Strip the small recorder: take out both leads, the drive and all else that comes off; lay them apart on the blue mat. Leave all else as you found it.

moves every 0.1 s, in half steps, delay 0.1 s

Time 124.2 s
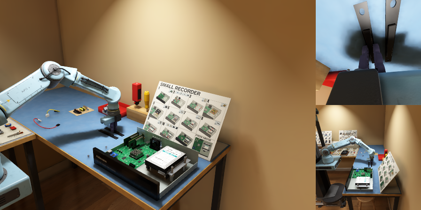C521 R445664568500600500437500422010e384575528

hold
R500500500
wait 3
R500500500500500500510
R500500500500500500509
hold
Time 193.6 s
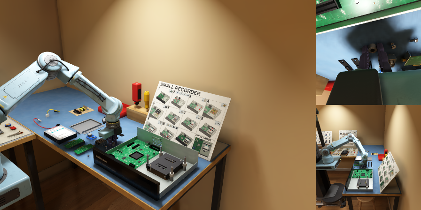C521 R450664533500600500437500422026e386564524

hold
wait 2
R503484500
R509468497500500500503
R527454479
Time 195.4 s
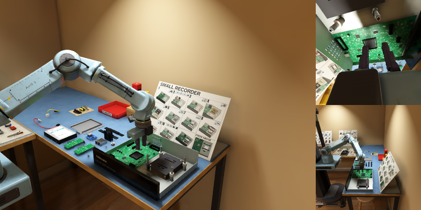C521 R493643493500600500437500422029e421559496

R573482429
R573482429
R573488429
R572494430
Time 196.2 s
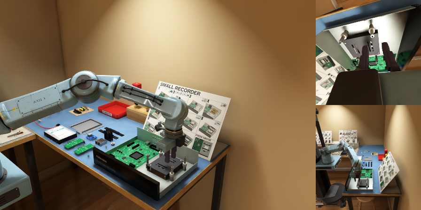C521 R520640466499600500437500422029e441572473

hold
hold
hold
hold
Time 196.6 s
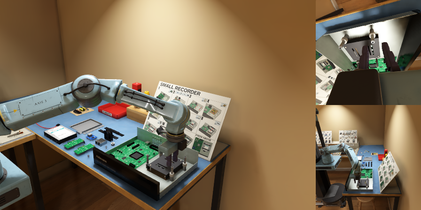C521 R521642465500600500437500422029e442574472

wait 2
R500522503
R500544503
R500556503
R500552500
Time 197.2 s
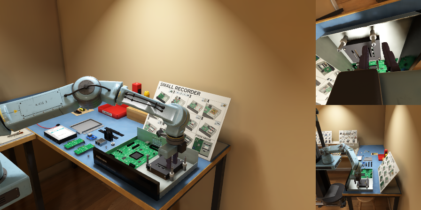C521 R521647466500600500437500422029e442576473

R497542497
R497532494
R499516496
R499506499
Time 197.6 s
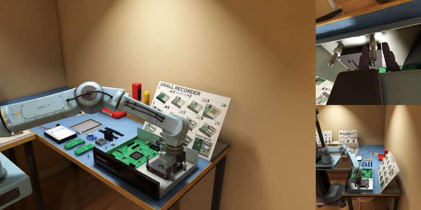C521 R521656465500600500437500422029e443581473

hold
hold
R500500500500500500471
hold
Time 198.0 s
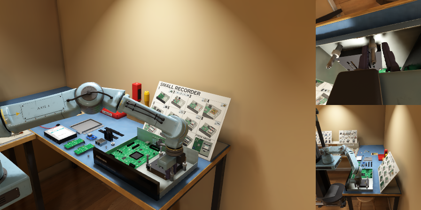C521 R520657465500600500437500422028e443581473

hold
hold
hold
hold
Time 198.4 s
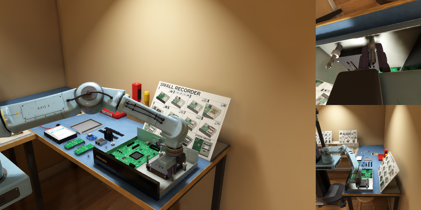C521 R520657465500600500437500422017e443581473

hold
hold
R500474500
R500450500
R500434500
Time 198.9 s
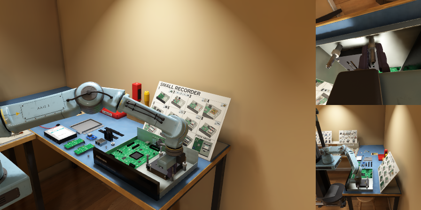C521 R520654465500600500437500422017e442578473

R496436504
R480444525500500500500
R460456548
R443480567e450456566
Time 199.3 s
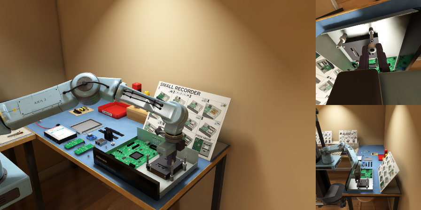C521 R517641469500600500437501422016e437568477

R434498578e441464574
R430510585e440472573
R430514585
R430518583
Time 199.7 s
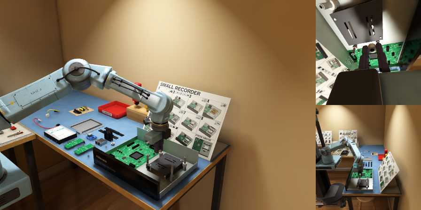C521 R503641486501600500437500422016e425561493

R431518584
R431518584
R431518584
R428518584
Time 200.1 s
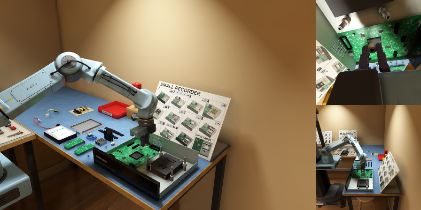C521 R490644501500600500437500422016e415559502

R428518584e439502552
R430518585e437506550
R431520584e440510544
R430524583e443514542
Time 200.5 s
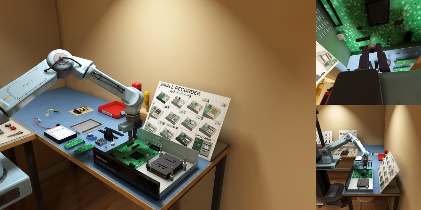C521 R475648520501600500437500422016e402559513

R433530580e446518539
R441540571e456526535
R453548557e467532529
R471546536e484530521
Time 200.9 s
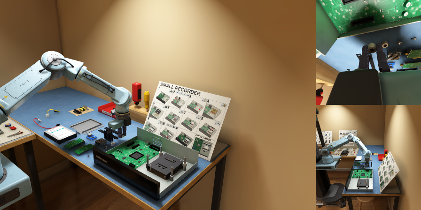C521 R460654536500600500437500423016e391563521

R489536514e497522511
R499530501e504518504
R500524500e506516503
R501514499e501508501
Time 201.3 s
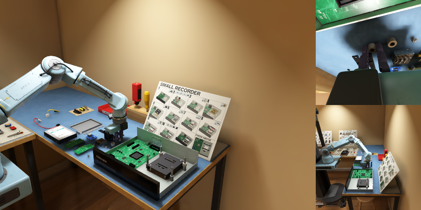C521 R457664541500600500437500422016e389570524

hold
hold
R500502500
R500502500500500500510
R500502500500500500509
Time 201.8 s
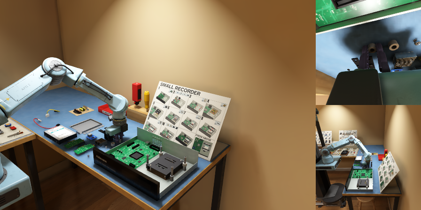C521 R457665541500600500437500422016e390570524

hold
hold
hold
hold
R503484500
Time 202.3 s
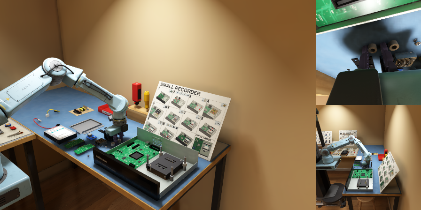C521 R457665541500600500437500422026e390570524

R511466497
R533452482500500500503
R553448465
R569450450
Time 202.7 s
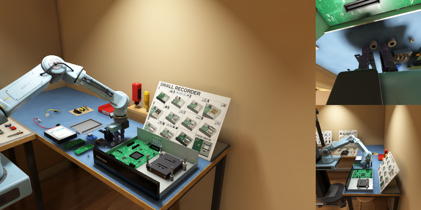C521 R461657539500600500437500422029e393565521

R574458444
R581466443
R581470443
R581472440e560510461
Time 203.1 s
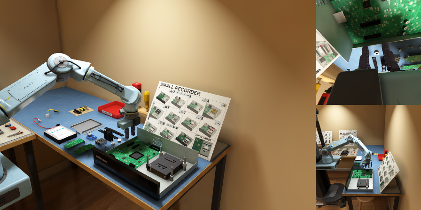C521 R478648527500600500437500422029e406564512

R581472440
R583474442
R583476442
R579484443
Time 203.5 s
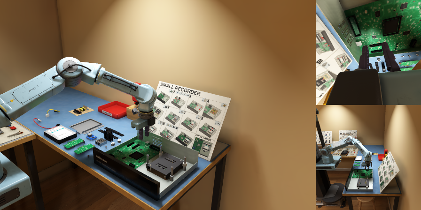C521 R496642514500600500437500422029e420567502

R573490449
R556504460
R534514475
R514512492
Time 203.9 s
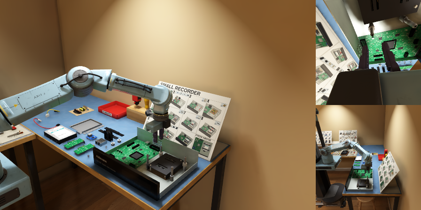C521 R508641505500600500437500422029e429573493

R506504497
hold
hold
hold
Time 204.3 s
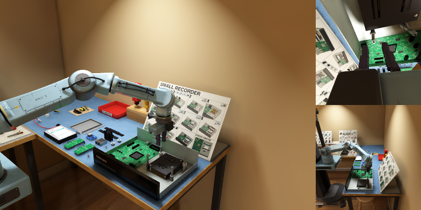C521 R510643503500600500437500422029e431575492

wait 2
R500522500
R499542499
R499554499
R499550499501500499500
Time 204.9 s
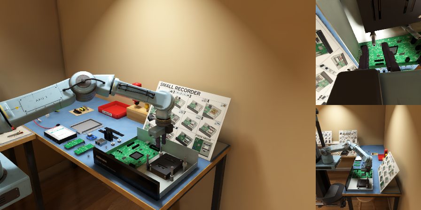C521 R510649503500600500437500422029e432578492

R497542497
R497530497
R497514497
hold
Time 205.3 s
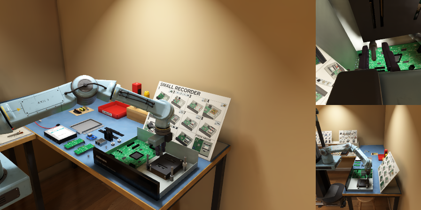C521 R510656503500600501437501422029e432581493

hold
hold
R500500500500500500471
hold
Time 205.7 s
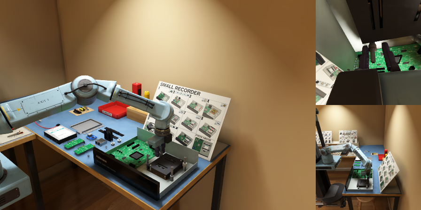C521 R510657503500600501437501422029e432581493

hold
hold
hold
hold
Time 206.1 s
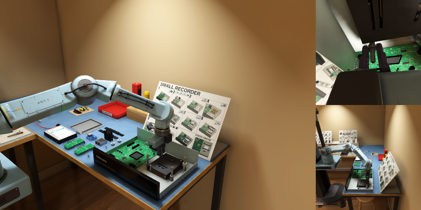C521 R509657503501600501437501422017e432581493

hold
hold
R500476500e496492504
R500450500
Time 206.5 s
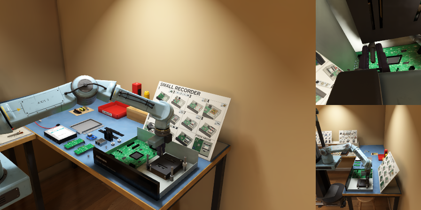C521 R509656502500600501437501422017e432581493

R499434499
R497436503
R479444521
R457460542
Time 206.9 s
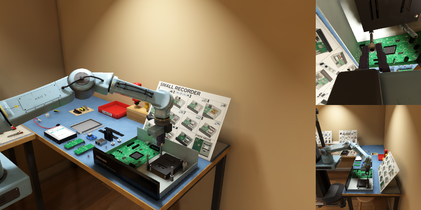C521 R509643503501600501437501422017e430574493

R438480563
R428498573
R424510577
R423514578e434492556
